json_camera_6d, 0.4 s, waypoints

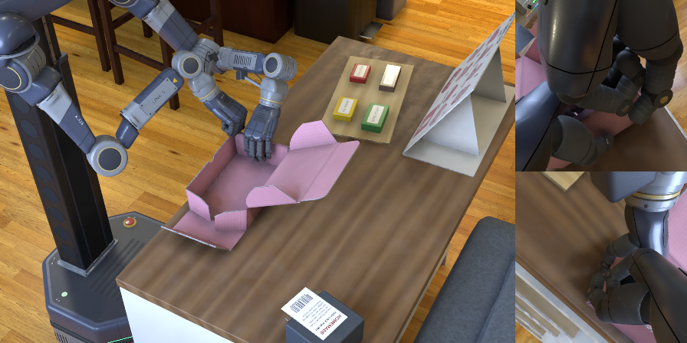R -65 -99 1979, -1 72 69, 94 24 -25, 0, tips 35 65 102, 20 42 64, 6 40 62, -10 38 59, -22 38 55. L -2 -50 1969, 5 73 68, 49 -61 63, 5, tips 15 -37 123, 21 -57 125, 4 -57 125, -12 -58 121, -27 -56 109. Base. Camera 1320, -4 -73 -68
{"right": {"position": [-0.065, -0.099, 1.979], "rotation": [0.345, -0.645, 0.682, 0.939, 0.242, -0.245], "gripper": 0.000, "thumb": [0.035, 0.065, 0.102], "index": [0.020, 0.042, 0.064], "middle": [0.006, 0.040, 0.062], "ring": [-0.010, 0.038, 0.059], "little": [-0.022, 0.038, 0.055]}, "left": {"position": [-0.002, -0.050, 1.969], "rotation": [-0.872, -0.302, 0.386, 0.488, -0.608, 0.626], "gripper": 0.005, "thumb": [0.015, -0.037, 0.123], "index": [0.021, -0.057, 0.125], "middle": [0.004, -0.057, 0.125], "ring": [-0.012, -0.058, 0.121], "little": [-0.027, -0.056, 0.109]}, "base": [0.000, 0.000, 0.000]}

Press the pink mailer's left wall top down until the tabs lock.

{"right": {"position": [-0.070, -0.096, 1.982], "rotation": [0.345, -0.645, 0.681, 0.938, 0.265, -0.224], "gripper": 0.001, "thumb": [0.034, 0.065, 0.102], "index": [0.020, 0.042, 0.063], "middle": [0.006, 0.042, 0.067], "ring": [-0.010, 0.038, 0.059], "little": [-0.021, 0.038, 0.055]}, "left": {"position": [-0.001, -0.050, 1.968], "rotation": [-0.873, -0.302, 0.384, 0.486, -0.608, 0.627], "gripper": 0.000, "thumb": [0.016, -0.042, 0.121], "index": [0.020, -0.054, 0.124], "middle": [0.004, -0.055, 0.124], "ring": [-0.012, -0.056, 0.120], "little": [-0.027, -0.055, 0.109]}, "base": [0.000, 0.000, 0.000]}
